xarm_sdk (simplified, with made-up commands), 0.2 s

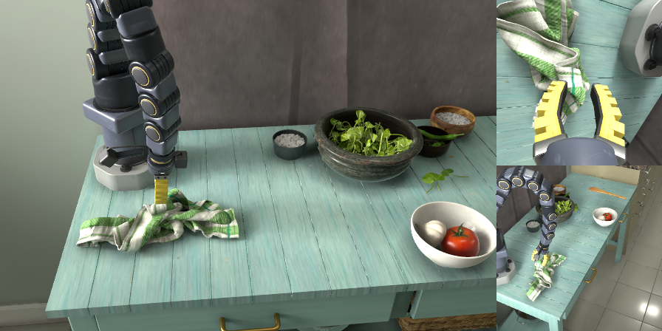R 192 -72 92, -29 10 -95, -71 64 28, 32. Camera 792 -528 669, -52 62 -58, 77 64 0
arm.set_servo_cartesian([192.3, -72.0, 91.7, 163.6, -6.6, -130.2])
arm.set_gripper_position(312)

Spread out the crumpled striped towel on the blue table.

arm.set_servo_cartesian([192.9, -68.6, 68.7, 163.6, -6.9, -131.0])
arm.set_gripper_position(295)
